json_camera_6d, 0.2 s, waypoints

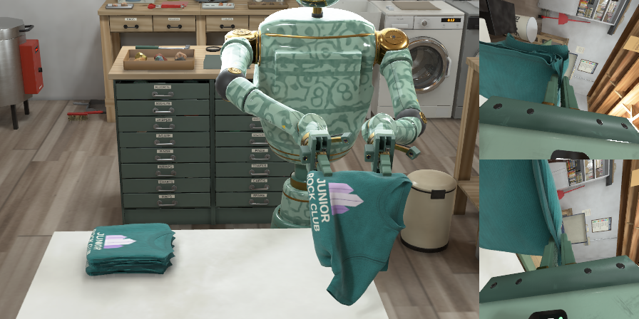R 206 38 1622, 11 54 -83, 2 -84 -54, 9. L 347 37 1625, -9 54 -83, -2 -84 -54, 7. Base. Camera 1803, 1 -92 -38
{"right": {"position": [0.206, 0.038, 1.622], "rotation": [0.994, -0.043, 0.104, 0.021, -0.839, -0.543], "gripper": 0.009}, "left": {"position": [0.347, 0.037, 1.625], "rotation": [0.996, 0.031, -0.087, -0.021, -0.838, -0.545], "gripper": 0.007}, "base": [0.000, 0.000, 0.000]}

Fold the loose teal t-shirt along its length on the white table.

{"right": {"position": [0.205, 0.054, 1.652], "rotation": [0.994, -0.040, 0.104, 0.022, -0.845, -0.535], "gripper": 0.007}, "left": {"position": [0.346, 0.053, 1.656], "rotation": [0.996, 0.030, -0.086, -0.021, -0.839, -0.544], "gripper": 0.007}, "base": [0.000, 0.000, 0.000]}
